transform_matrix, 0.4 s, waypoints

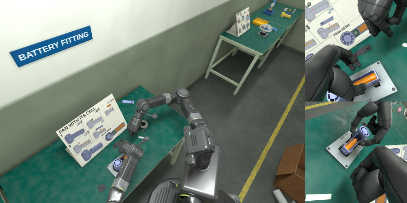R 462 -177 104, 0 -1 -100, 19 98 -1, 0, tips 21 45 80, 17 47 124, 6 43 74, -10 40 66, -22 39 60. L 456 -47 104, -6 -13 -99, -91 41 0, 37, tips 15 -21 125, 24 -73 126, 6 -73 125, -10 -40 66, -21 -39 59. Base. Camera 217 429 1177, 16 -65 -74, -94 -32 8
right matrix: -0.982 0.191 0.004 0.462 0.191 0.982 -0.007 -0.177 -0.006 -0.006 -1.000 0.104; gripper: 0.000; thumb: 0.021 0.045 0.080; index: 0.017 0.047 0.124; middle: 0.006 0.043 0.074; ring: -0.010 0.040 0.066; little: -0.022 0.039 0.060
left matrix: -0.404 -0.913 -0.059 0.456 -0.904 0.408 -0.128 -0.047 0.141 0.001 -0.990 0.104; gripper: 0.037; thumb: 0.015 -0.021 0.125; index: 0.024 -0.073 0.126; middle: 0.006 -0.073 0.125; ring: -0.010 -0.040 0.066; little: -0.021 -0.039 0.059
base: 0.000 0.000 0.000

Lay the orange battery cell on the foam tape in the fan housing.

right matrix: -0.974 0.225 0.018 0.462 0.226 0.974 0.013 -0.166 -0.014 0.017 -1.000 0.104; thumb: 0.022 0.045 0.080
left matrix: -0.670 -0.740 -0.066 0.467 -0.734 0.673 -0.093 0.017 0.113 -0.014 -0.994 0.131; gripper: 0.036; index: 0.024 -0.072 0.126; little: -0.021 -0.039 0.060
